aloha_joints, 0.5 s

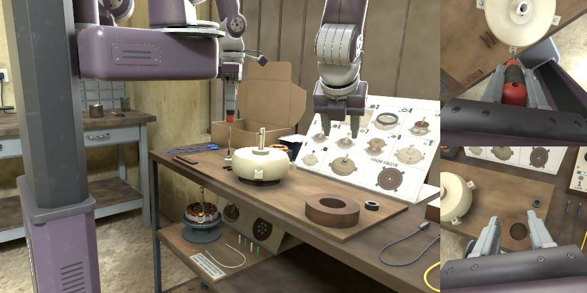R joints 40 34 37 115 120 43 -9, 388 -293 221, 58 28 -76, 45 -89 2, 46. L joints -23 19 42 101 1 18 157, 356 61 239, -1 0 -100, -71 -71 1, 32. Torso joints 889. Base. Camera -242 -705 352, 57 78 -24, 81 -59 1
[-0.403, 0.336, 0.725, 1.771, 0.016, 0.319, 2.742, 0.34, 0.702, 0.590, 0.644, 2.009, 2.094, 0.753, -0.161, 0.49, 0.889, 0.000, 0.000, 0.000]

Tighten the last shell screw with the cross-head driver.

[-0.406, 0.360, 0.737, 1.758, 0.001, 0.296, 2.550, 0.24, 0.701, 0.590, 0.644, 2.008, 2.094, 0.753, -0.160, 0.49, 0.889, 0.000, 0.000, 0.000]
